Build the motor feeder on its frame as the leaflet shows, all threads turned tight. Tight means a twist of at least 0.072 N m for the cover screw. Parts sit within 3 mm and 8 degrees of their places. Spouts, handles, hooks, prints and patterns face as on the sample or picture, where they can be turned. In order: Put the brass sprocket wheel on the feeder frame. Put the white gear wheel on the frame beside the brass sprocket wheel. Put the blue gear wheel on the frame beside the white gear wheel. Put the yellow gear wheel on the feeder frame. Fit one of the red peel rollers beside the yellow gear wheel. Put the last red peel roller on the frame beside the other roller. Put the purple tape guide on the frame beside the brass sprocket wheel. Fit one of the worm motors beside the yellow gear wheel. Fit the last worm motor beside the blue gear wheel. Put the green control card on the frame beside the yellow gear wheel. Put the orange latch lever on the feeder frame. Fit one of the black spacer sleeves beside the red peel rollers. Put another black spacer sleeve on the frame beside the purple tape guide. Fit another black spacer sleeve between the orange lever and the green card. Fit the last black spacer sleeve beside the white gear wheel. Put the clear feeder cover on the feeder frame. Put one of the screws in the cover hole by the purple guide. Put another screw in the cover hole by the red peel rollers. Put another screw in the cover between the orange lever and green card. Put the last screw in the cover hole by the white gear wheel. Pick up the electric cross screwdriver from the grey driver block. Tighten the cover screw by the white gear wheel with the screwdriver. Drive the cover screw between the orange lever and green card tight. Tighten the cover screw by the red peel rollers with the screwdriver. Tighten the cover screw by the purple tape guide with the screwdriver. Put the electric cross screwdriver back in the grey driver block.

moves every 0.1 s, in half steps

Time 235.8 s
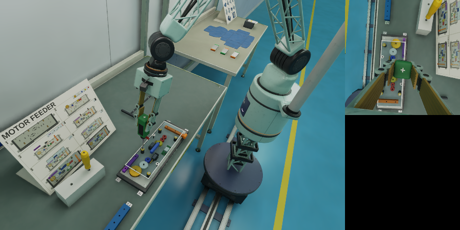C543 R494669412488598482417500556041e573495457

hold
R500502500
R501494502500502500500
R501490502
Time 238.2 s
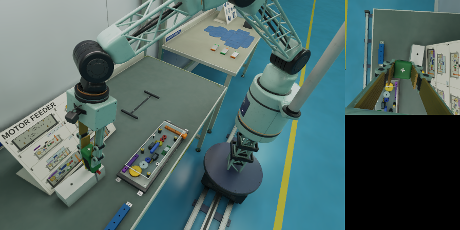C543 R451658358490598484418501557041e555529429

R388500501
R397506501
R411512501
R439514500
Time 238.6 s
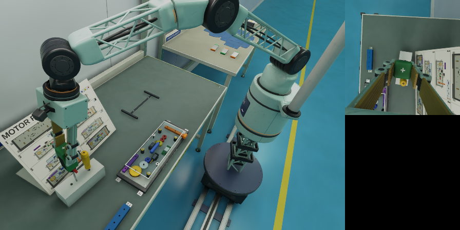C543 R431660358489598483418501557041e542550428

R465514501
R486508500
R496502500
R498498501
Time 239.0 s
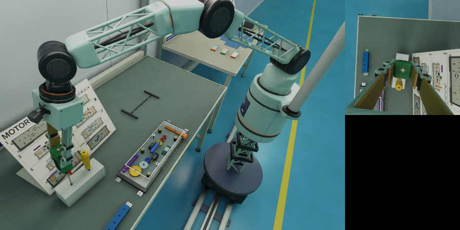C543 R428661358487598483418500558041e540555428

hold
hold
hold
R501506502
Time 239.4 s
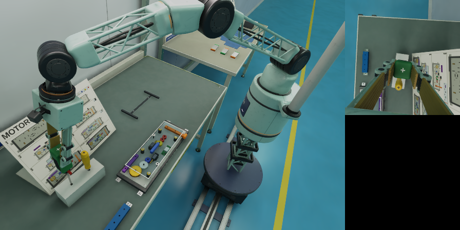C543 R428662358487598483418500558041e540555428

R501514502498500501500
R501518502
R501516502
R500522500
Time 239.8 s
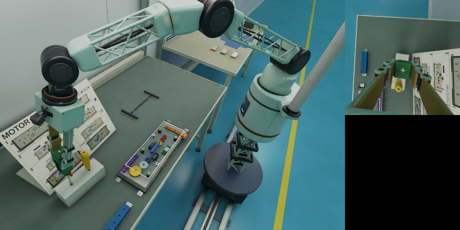C543 R428665358487597482418500558041e540555429

R500536500
R500550500
R500552500
R500546500
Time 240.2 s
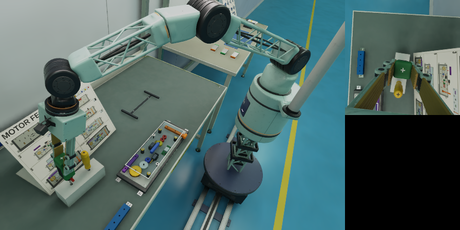C543 R428676358487598482418500558041e539559428

R503534501
R501516502
R500506500
R500500500
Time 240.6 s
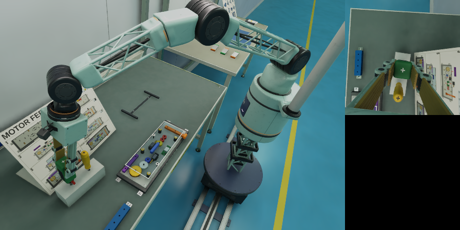C543 R428680358487597482418500558041e538561428

hold
hold
R500500500500500500519
hold
hold
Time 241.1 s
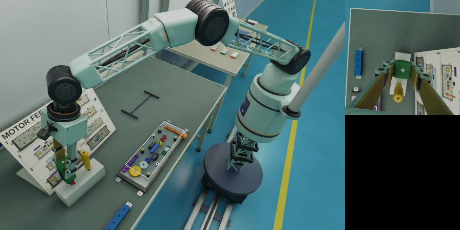C543 R428680358487598482418500558041e538561427

hold
hold
hold
hold
hold
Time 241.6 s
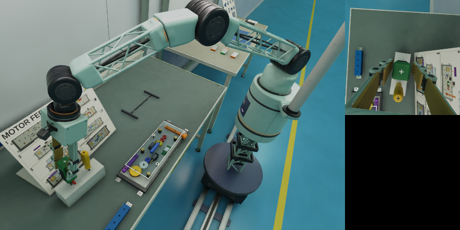C543 R428680358487598482418500558060e538561427

R500484500
R500466500
R501434502
R505416504
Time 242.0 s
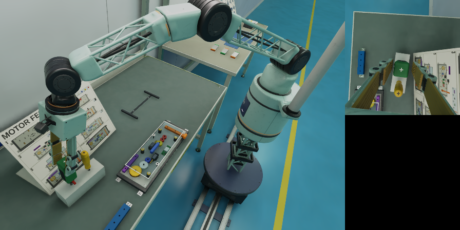C543 R428671358487597482418500558060e539558428

R526414515
R547428527
R563452536
R561470537
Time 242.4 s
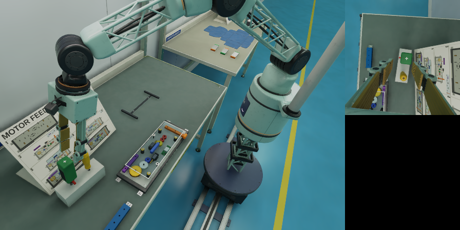C543 R438658364486597481418499558060e547539432

R546484528
R528492515
R513498506
hold
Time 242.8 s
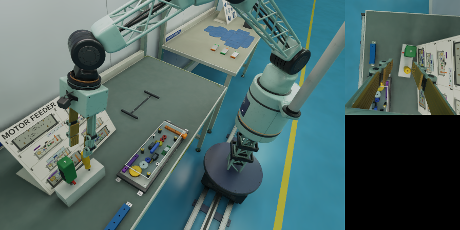C543 R444656367486597482418499558060e551529435

hold
R500500500
hold
hold
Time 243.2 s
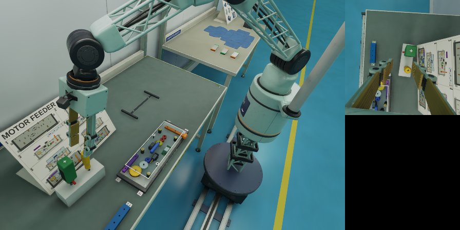C543 R444656367487597482418500558060e551530435

hold
hold
hold
hold
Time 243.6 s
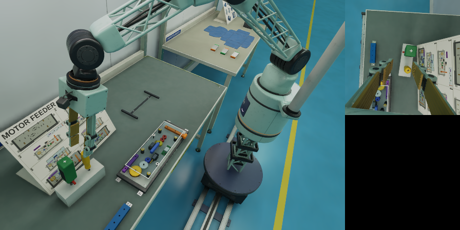C543 R444656367487598482418500558060e551530435

hold
hold
hold
hold
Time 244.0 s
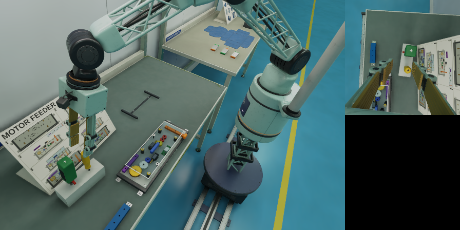C543 R444656367487598482418500558060e551530435

done
